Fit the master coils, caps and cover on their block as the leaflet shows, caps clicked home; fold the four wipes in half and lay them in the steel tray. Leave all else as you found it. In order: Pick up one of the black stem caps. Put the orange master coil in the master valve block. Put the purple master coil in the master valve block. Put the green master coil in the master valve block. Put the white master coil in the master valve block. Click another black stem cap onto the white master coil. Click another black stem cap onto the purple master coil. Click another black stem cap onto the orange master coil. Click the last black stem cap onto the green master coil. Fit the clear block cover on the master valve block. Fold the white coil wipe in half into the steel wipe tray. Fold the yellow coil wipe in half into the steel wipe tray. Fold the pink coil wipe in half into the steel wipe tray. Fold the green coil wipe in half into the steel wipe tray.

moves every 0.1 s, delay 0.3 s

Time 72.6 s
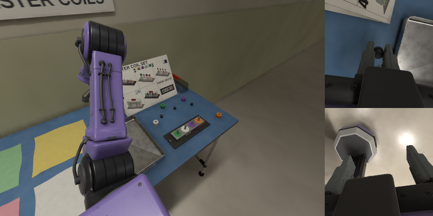C542 R624609206500600500558500418094e552511210 L438627396525595519561501420018e473527335 E555542

L549496467499513499500e526485470
L551497468499513499500e526487470
L553498469499513499500e526489469
L555497470499513500500e526490467
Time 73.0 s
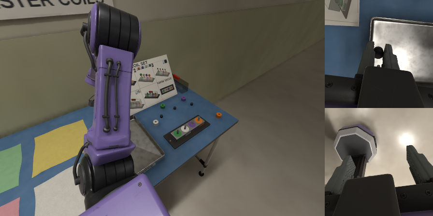C542 R624609206500600500558500418094e552511210 L454624383526595516551501414018e483519324 E555542

L556498470499513500500e532495467
L557498470500512500500e537499467
L557499470500512499500e535500465
L557499470499513499500
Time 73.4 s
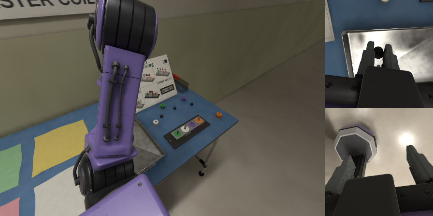C542 R624609206500600500558500418094e552511210 L471622372528595512538500408018e492515314 E555542

L557499470499513499500
L557498470499513500500
L557498469499512500500
L557498469500513500500
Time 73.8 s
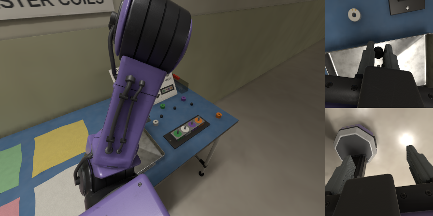C542 R624609206500600500558500418094e551511210 L490622363530595509526501403018e503514302 E555542

L557499469499513499500e500498468
L556499470499513499500e488494476
L556498470499512499500e483492483
L557497470499512499500e479490490
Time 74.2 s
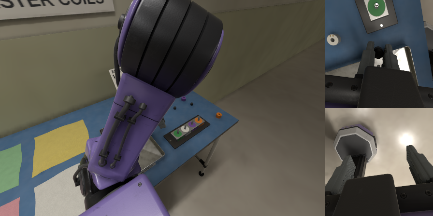C542 R624609206500600500558500418094e552511210 L509621353530595504512501401018e508514289 E555542

L557497470500512499500e481491496
L557497471500513499500e487495499
L548498475500511499500e494498499
L538498481499508499500e497499501
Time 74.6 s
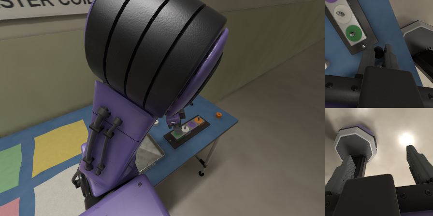C542 R624609206500600500558500418094e552511210 L527621344530595500498500400018e505512281 E555542

L522499488499505499500e498499503
L511499494e498499503
Le499499502
L501500499
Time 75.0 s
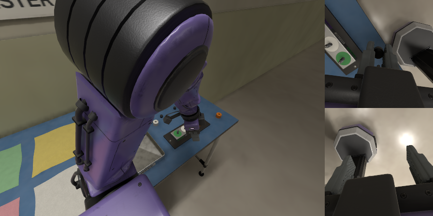C542 R624609206500600500558500418094e551511210 L543620336530595496486500401018e502511281 E555542

hold
hold
B502500500
B509500499
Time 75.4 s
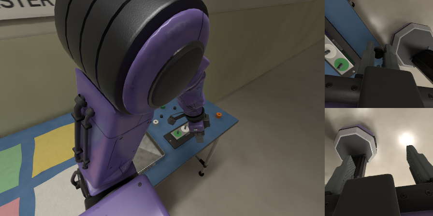C542 R624609206500600500558500418094e552511210 L546620334531595495484500401018e501511281 E555542

B518500498
B529500498
B538500497
B547500496
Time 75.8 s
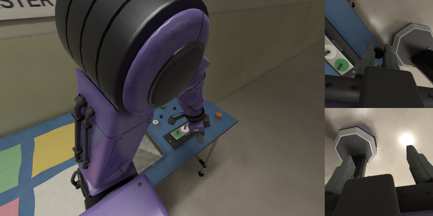C542 R624609206500600500558500418094e552511210 L546620334531595495484500401018e502511282 E555542

B554500495
B560500495
B565500494
B569499493
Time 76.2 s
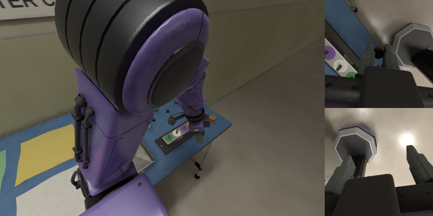C542 R624609206500600500558500418094e552511210 L546620334531595495484500401018e502511281 E555542

B572499493
B572499494
B571500495
B569500494
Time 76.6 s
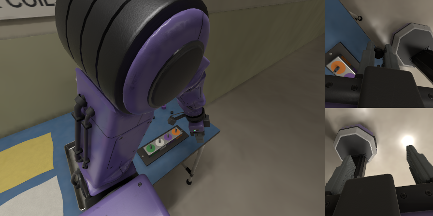C542 R624609206500600500558500418094e552511210 L546620334531595495484500401018e502511281 E555542

B566500494
B560500494
B554500495
L499499499 B547500495
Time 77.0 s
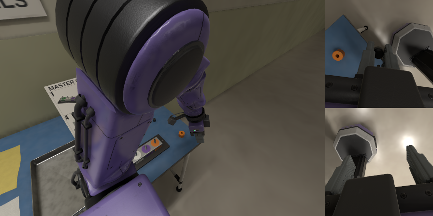C542 R624609206500600500558500418094e551511209 L546620334531595495484500401018e501511281 E555542

B538500496
B529500497
B519500498
B509500499
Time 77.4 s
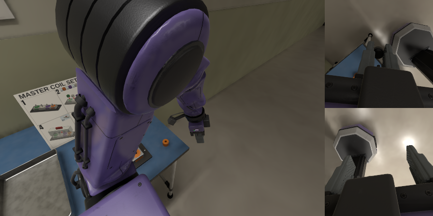C542 R624609206500600500558500418094e551511209 L546620334531595495484500401018e501511281 E555542

B502500503
B500500508
B500500515
B500500521
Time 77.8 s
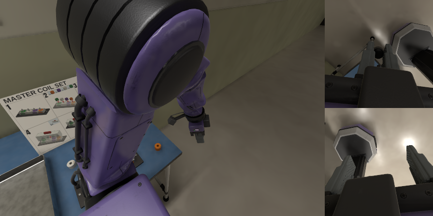C542 R624609206500600500558500418094e551511209 L546620334531595494484500401018e500511281 E555542

R501500502 B499500528
B499500534
L498499500 B500500540
R499499500 B500500546
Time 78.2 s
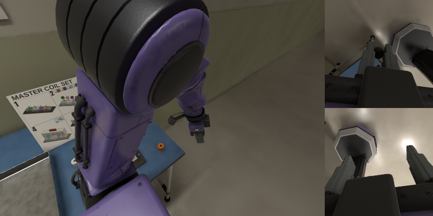C542 R624609206500600500558500418094e552511210 L546620334531595495484500401018e501511282 E555542

B500500552
B500500557
R500500501 B500500561
L499500500 B500500566
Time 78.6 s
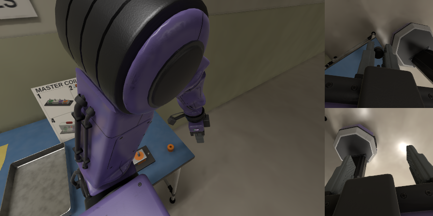C542 R624609206500600500558500418094e552511210 L546620334531595495484500401018e501511282 E555542

B500500570
B500500574
R500500501 B500500578
B500500581
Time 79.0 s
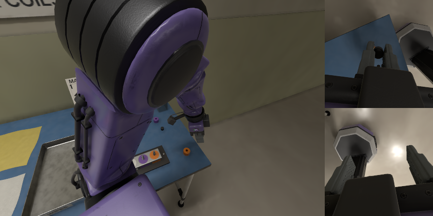C542 R624609207500600500558500418094e552511210 L546620334531595495484500401018e501511281 E555542

B500500584
L499500500 B500500586
B500500587
B500500588
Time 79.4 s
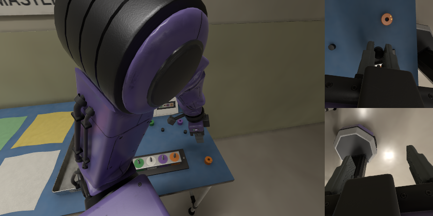C542 R624609207500600500558500418094e552511210 L546620334531595495484500401018e501511281 E555542

B500500589
B500500590
B500500589
B500500588
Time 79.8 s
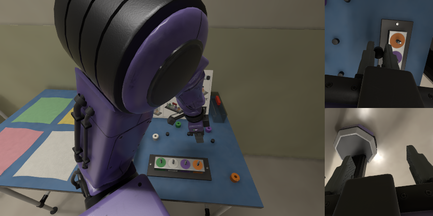C542 R624609207500600500558500418094e552511210 L546620334531595495484500401018e501511281 E555542

B500500587
B500500585
B500500582
B500500579
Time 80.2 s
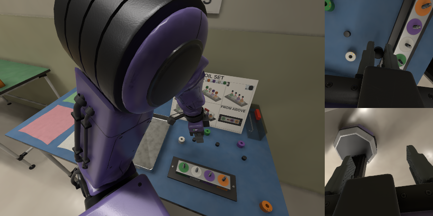C542 R624609207500600500558500418094e552511210 L546620334531595495484500401018e501511281 E555542

B500500576
B500500573
B500500569
B500500564
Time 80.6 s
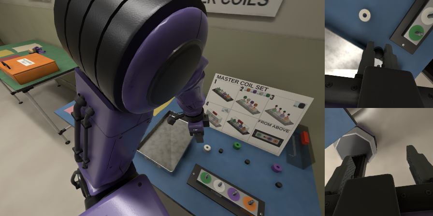C542 R624609207500600500558500418094e552511210 L546620334531595495484500401018e501511281 E555542

B500500559
R500500499 B500500554
L501500500 B500500548
B500500542
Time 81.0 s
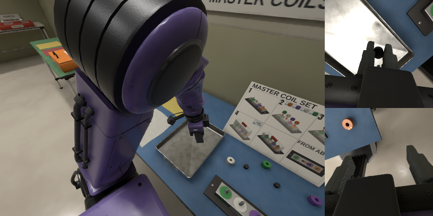C542 R624609207500600500558500418094e552511210 L546620334531595495484500401018e501511281 E555542

R500500499 B500500537
B500500531
B500500524
R500500499 L500500499 B500500517
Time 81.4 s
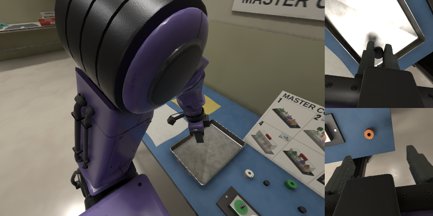C542 R624609207500600500558500418094e552511210 L546620334531595495484500401018e501511281 E555542

R500500498 L501500499 B500500511
hold
L501499499
hold
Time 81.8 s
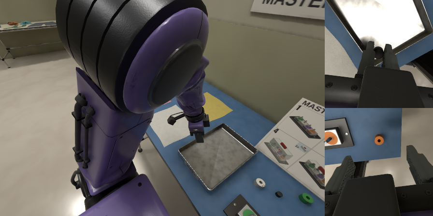C542 R624609206500600500558500418094e552511210 L546620334531595495484500401018e501511281 E555542

hold
hold
hold
E493501
